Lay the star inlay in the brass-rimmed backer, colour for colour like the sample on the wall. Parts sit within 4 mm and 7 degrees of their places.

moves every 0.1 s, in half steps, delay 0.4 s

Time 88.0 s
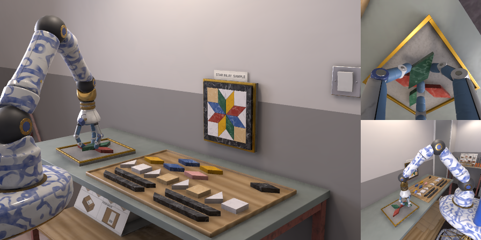C512 R404608635501600500416501553040t500470647i525514646m477513646e397494571

Rt500511496i494492497m503493498
R500502500
R500512500499502498500
R500524502497502497500
R501524504
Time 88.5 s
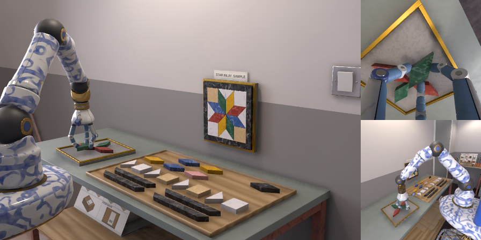C512 R399609639500600501412500547040t500470647i525514646m477513646e395497574

R503516503
R504510501
R502506500
R500502500
hold
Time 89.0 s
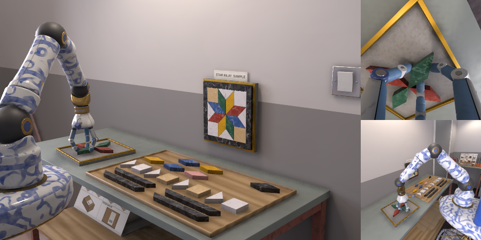C512 R399614639501600499412501548040t500470647i525514646m477512646e395499577

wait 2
Rt500505498i497496499m502497499
Rt500501500i499500500m501500500
Rt500499500i501500500m499500500
Rt500499500i502501500m498501500
Rt500499500
hold
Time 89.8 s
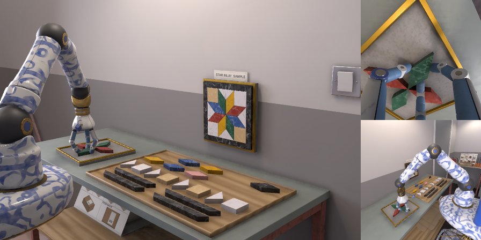C512 R399615639501600499412501548041t500469647i525514646m477513646e395500578

R500494500
R500482500
R500468498
R500456498m498501500
R513458489498502500500t500496499i505503500m493504500
